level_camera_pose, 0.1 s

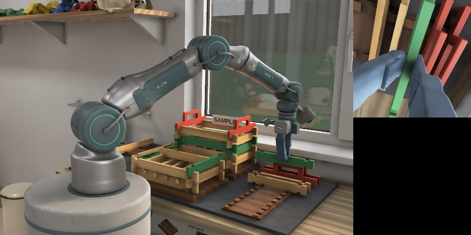R 403 411 1387, 0 100 1, 59 -1 81, 11. Base. Camera 526, 0 18 98, 100 -1 0
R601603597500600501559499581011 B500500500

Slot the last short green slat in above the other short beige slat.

R592596595500600501550499586000
